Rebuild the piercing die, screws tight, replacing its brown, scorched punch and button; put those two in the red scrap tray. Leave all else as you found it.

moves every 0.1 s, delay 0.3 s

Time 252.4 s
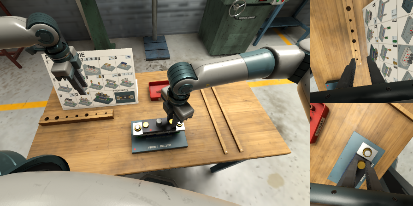C557 R515641317500600500540500408023e599563321 L419625349500600500489500599034e347544304 E512556

R501499498500573500500e502515497
R501499498500573500500
R501499498500573500500
R501499499500574500500
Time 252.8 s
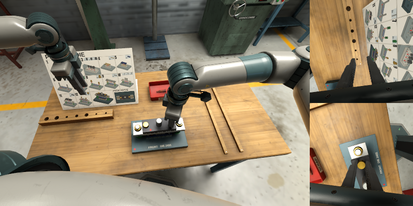C557 R515641317500600500459500409023e599568320 L419624349500600500489500599034e347544304 E512556

R501499499500574500500e500514497
R501499499500574501500
R501499499500574500500
R501499499500574500500
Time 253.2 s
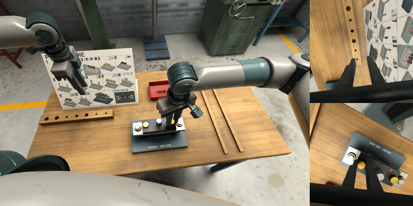C557 R515641317500600500405500468023e599574319 L419625349500600500489500599034e347544303 E512556

R501499499500573500500
R501499499500570500500
R501499499500550500500
R501499499500528500500
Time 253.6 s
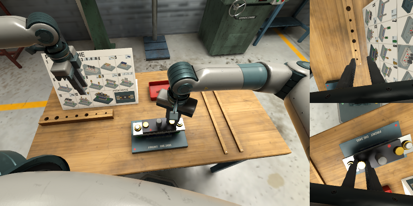C557 R515641317500600500413500549023e599579318 L419624349500600500489500599034e347544303 E512556

hold
hold
hold
hold
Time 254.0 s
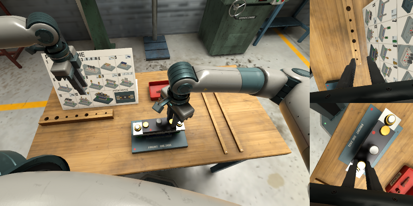C557 R515641317500600500450500586023e599584317 L419624349500600500489500599034e347544304 E512556

R501499499500500500510
R501499499500500500509
hold
R500499498
R500499498500488500500
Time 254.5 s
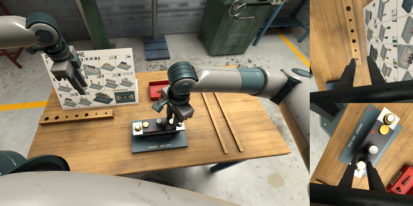C557 R515641317500600500451500587033e599584316 L419624349500600500489500599034e347544304 E512556

R500499498501466500500e501487504
R501499498501445500500
R501499498500432500500
R501499499500428500500
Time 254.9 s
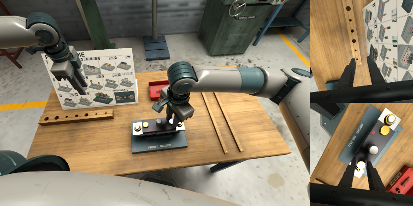C557 R515641317500600500446500584032e599584317 L418624349500600500489500599034e347544304 E512556

R501499499500427500500
R501499499500427501500
R501499498500427500500e502481504
R501499499500426500500
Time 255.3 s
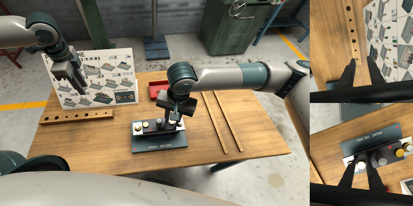C557 R515641317500600500403500526032e599578318 L418624349500600500489500599034e347544304 E512556

R500499499500426500500
R500499499500426500500
R500499498500427500500
R501499499500427500500e500483503
